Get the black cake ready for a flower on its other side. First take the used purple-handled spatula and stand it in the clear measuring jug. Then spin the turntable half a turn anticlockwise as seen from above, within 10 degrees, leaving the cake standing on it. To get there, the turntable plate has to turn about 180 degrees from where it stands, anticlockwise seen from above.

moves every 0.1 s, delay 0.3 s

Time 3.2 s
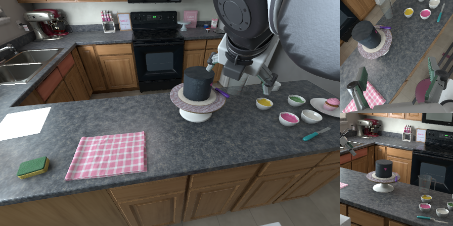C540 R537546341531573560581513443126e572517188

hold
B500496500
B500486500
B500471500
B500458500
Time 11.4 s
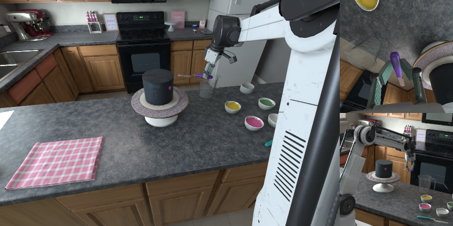C540 R546592441493597524443516419020e544502301

R522475532497483482500
R519476532497483483500
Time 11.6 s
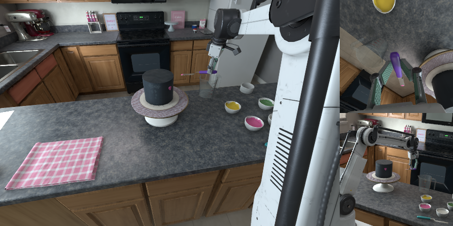C540 R551588447500598522453520414020e544505306

R516476532497483483500
R514477532497483483500
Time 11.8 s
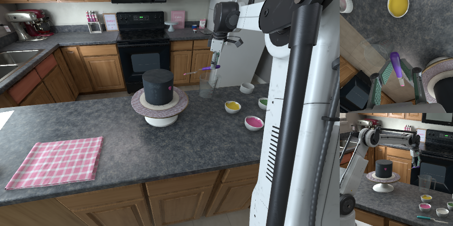C540 R555584452508598520464522409020e544508311

R511477531498483483500
R509478531498483483500
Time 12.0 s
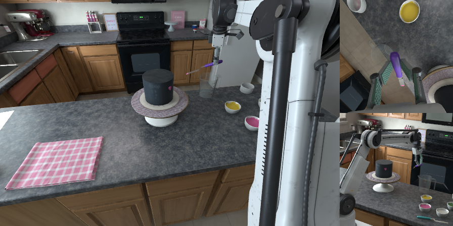C540 R558579457515597520475523406020e544511316

R507479530497483482500
R506481530497483482500
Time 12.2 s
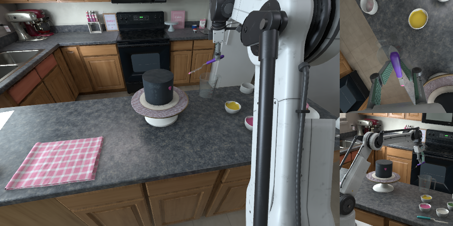C540 R560576462523595519486523404020e544515321

R505482530497483482500
R504483529497483483500
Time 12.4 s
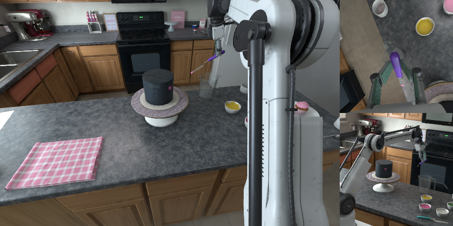C540 R562572467530593521498522403020e543518325

R503484529497483483500
R503485528497483483500
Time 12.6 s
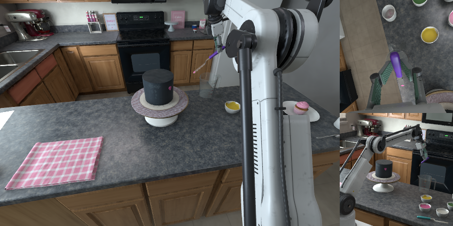C540 R563569472537590522510520402020e541522330

R504487527497483483500
R506489527498484483500
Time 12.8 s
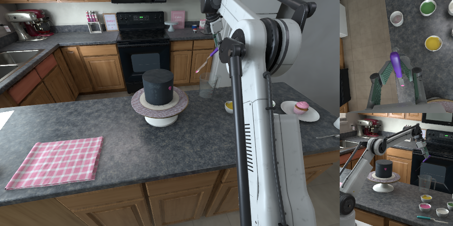C540 R563566477543587524521516404020e540527334

R511492526498485484500
R516497524498487486500
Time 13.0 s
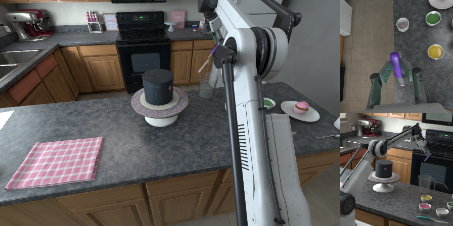C540 R564563482549583527531512406020e539531338

R518506518498490490500
R517514512499494494500
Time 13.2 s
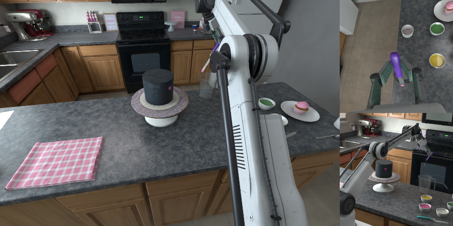C540 R565562486554579530541507409020e538535341

R512514506
hold
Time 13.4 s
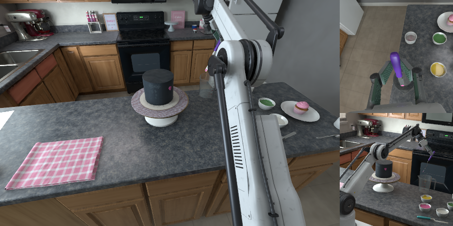C540 R568561490557575533548502412020e538539344

hold
hold
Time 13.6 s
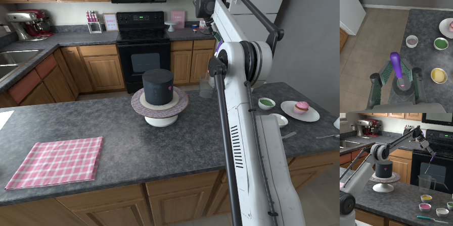C540 R571564492559573535551500414020e538540345

hold
R500514500499500501500
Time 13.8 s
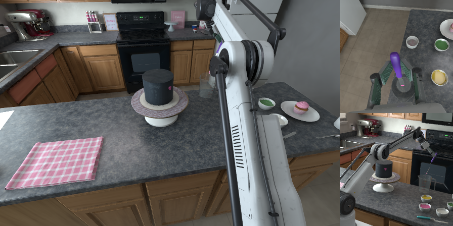C540 R571565492559573535551500414020e539539344

R500528500498500503500
R501544500497500505500
R501552500497500506500
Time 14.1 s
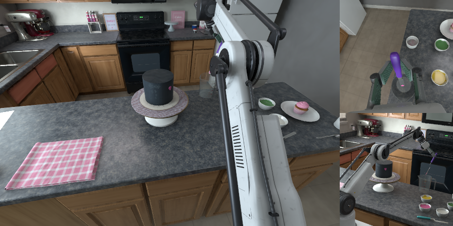C540 R572565492559573535551500414020e539539344

R502558500496500507500
R502559500496500507500
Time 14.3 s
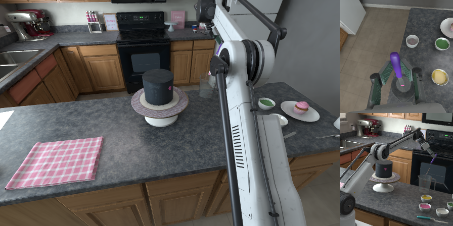C540 R572569492558574534551500414020e539539344

R501557500496500507500
R501553499496500507500
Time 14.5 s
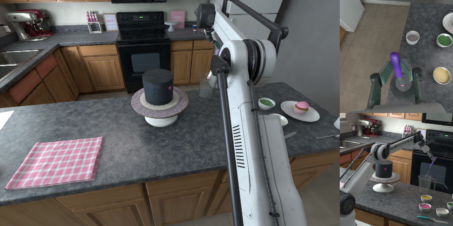C540 R572577492556576533551500414020e540539344

R500545499496500506500
R500538500497500505500
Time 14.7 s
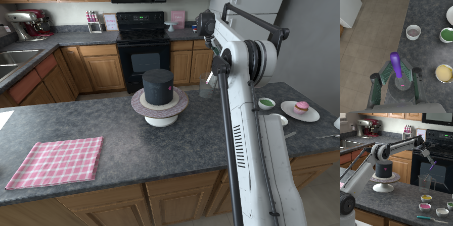C540 R572587492553579532551500414020e541539345

R500529500
R501521500498500502524
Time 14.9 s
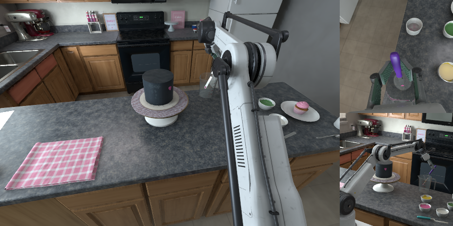C540 R572596492550581530551500414020e542541346

R501512499
hold
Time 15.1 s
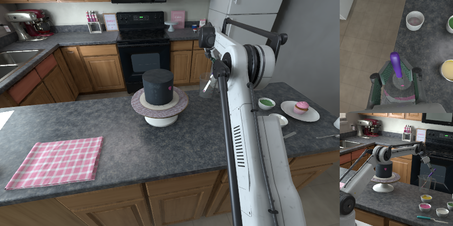C540 R572603492547583528551500414020e542543347

R500502500500500501500
hold
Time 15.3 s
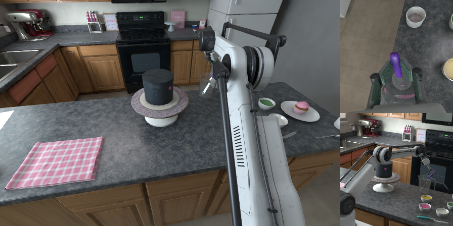C540 R572607492547584528551500414022e542544347

hold
hold
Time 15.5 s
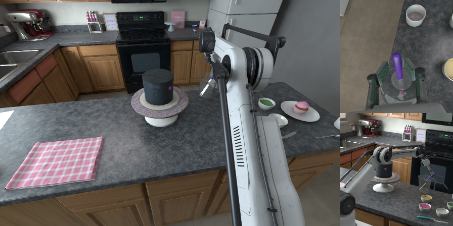C540 R572608492546585527551500414044e543544348

hold
R494489496
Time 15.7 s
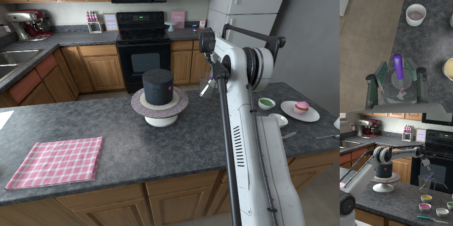C540 R572608492546585527551500414045e543544348

R487476492500501500500
R478461487503506503500
R471451483505512506460
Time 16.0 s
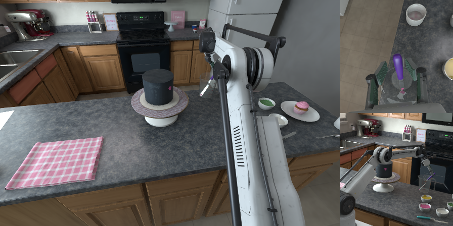C540 R572608492545585527551500414045e543544348

R465447479507517508460
R459447475508519509460
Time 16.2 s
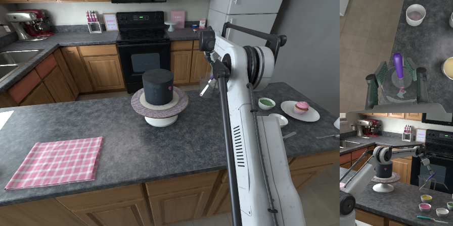C540 R571605491546585527551500414045e542543347

R453454472509520510464
R448461469509520511500
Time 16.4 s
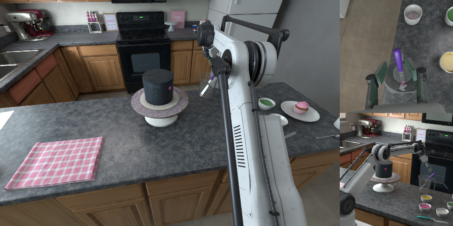C540 R567598489545585527546504411044e541539344

R444472466509521511500
R441481463509521511500
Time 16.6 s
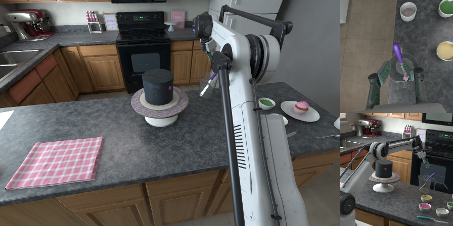C540 R560589485543586526536510407024e538534341

R439490462509521511500
R437496461509520511500
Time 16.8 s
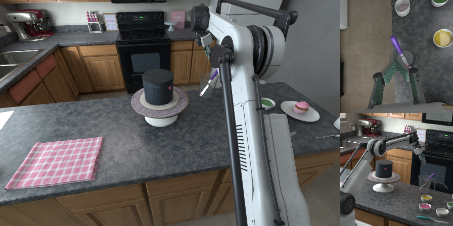C540 R552582480541588526525517405000e536529336

R437499461509520511500
R437500461509521511500
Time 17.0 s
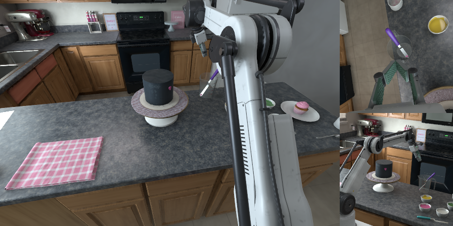C540 R543578474539589526512523403000e533524331

R437500461508521511500
R437500461508521511500
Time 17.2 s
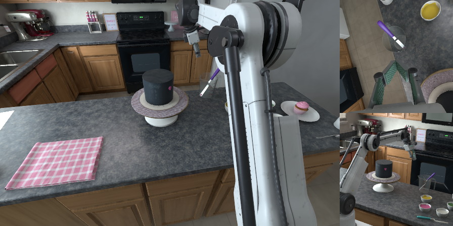C540 R532577468536589526499529404000e530519325

R438500461508521511500
R438500461509521511500
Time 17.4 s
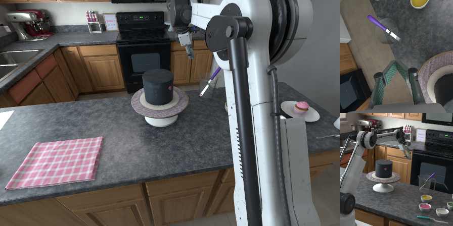C540 R522577462534590527486534407000e528515319

R438500461509521511500
R437500462509520511500
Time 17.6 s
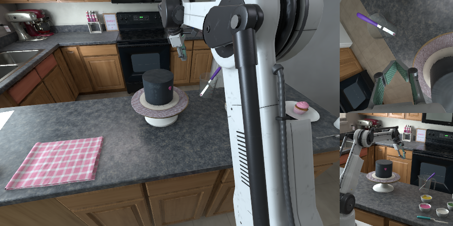C540 R512577455532591528473537411000e525512315

R437500462509520511500
R437501462508520511500
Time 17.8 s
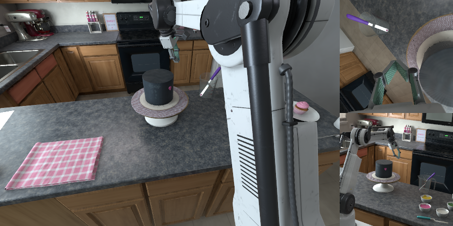C540 R501577449530591529461539417000e523509310

R438501461508521511500
R438501461508521511500
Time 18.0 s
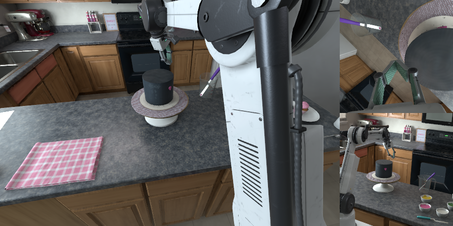C540 R491577443528591531449541424000e521507305

R438504462509521511500
R439511464509521511500
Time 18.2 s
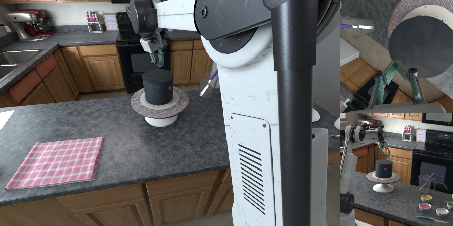C540 R481577436526591532438541433000e519505301

R445526469509520511500
R454540475509520511500
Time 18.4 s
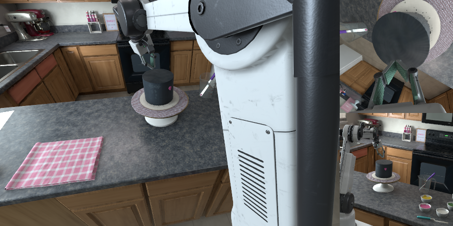C540 R470577430524591534428540443000e517504298

R468555485509520511500
R482563495508519510500
